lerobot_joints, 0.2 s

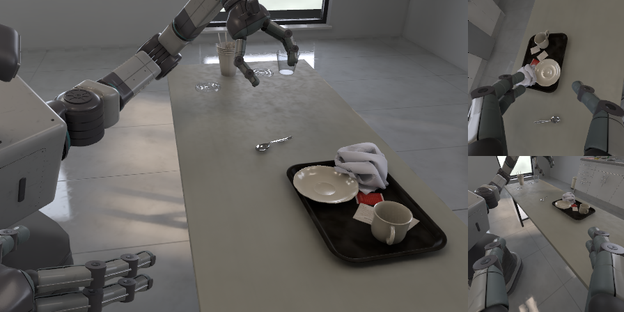R joints 103 35 -27 96 126 -92 60, 629 -89 291, -19 89 -42, 97 23 4, 126, tips 0 -75 146, 12 74 147, -12 74 147. L joints 107 105 -35 105 -74 91 -122, 511 508 282, 67 -6 -74, -49 -79 -37, 75, tips 0 51 146, 12 -41 147, -12 -41 147. Torso joints 39. Camera 923 -252 592, -47 71 -53, 82 57 2
{"right_j1.pos": 102.6, "right_j2.pos": 34.8, "right_j3.pos": -26.8, "right_j4.pos": 96.1, "right_j5.pos": 125.6, "right_j6.pos": -92.3, "right_j7.pos": 59.9, "right_grip.pos": 100, "right_thumb_x.pos": 0.0, "right_thumb_y.pos": -74.9, "right_thumb_z.pos": 145.6, "right_index_x.pos": 11.5, "right_index_y.pos": 73.6, "right_index_z.pos": 146.7, "right_middle_x.pos": -11.5, "right_middle_y.pos": 73.6, "right_middle_z.pos": 146.7, "left_j1.pos": 107.0, "left_j2.pos": 105.5, "left_j3.pos": -34.9, "left_j4.pos": 104.6, "left_j5.pos": -73.8, "left_j6.pos": 90.8, "left_j7.pos": -122.4, "left_grip.pos": 60, "left_thumb_x.pos": 0.0, "left_thumb_y.pos": 51.0, "left_thumb_z.pos": 146.0, "left_index_x.pos": 11.5, "left_index_y.pos": -41.3, "left_index_z.pos": 146.9, "left_middle_x.pos": -11.5, "left_middle_y.pos": -41.3, "left_middle_z.pos": 146.9, "t1.pos": 38.6}

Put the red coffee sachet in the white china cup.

{"right_j1.pos": 102.6, "right_j2.pos": 34.8, "right_j3.pos": -26.7, "right_j4.pos": 96.1, "right_j5.pos": 125.6, "right_j6.pos": -92.3, "right_j7.pos": 60.0, "right_grip.pos": 100, "right_thumb_x.pos": 0.0, "right_thumb_y.pos": -74.9, "right_thumb_z.pos": 145.6, "right_index_x.pos": 11.5, "right_index_y.pos": 73.6, "right_index_z.pos": 146.8, "right_middle_x.pos": -11.5, "right_middle_y.pos": 73.6, "right_middle_z.pos": 146.8, "left_j1.pos": 102.1, "left_j2.pos": 97.3, "left_j3.pos": -32.0, "left_j4.pos": 100.7, "left_j5.pos": -82.6, "left_j6.pos": 94.6, "left_j7.pos": -124.6, "left_grip.pos": 45, "left_thumb_x.pos": 0.0, "left_thumb_y.pos": 41.9, "left_thumb_z.pos": 146.0, "left_index_x.pos": 11.5, "left_index_y.pos": -29.3, "left_index_z.pos": 146.9, "left_middle_x.pos": -11.5, "left_middle_y.pos": -29.3, "left_middle_z.pos": 146.9, "t1.pos": 38.6}
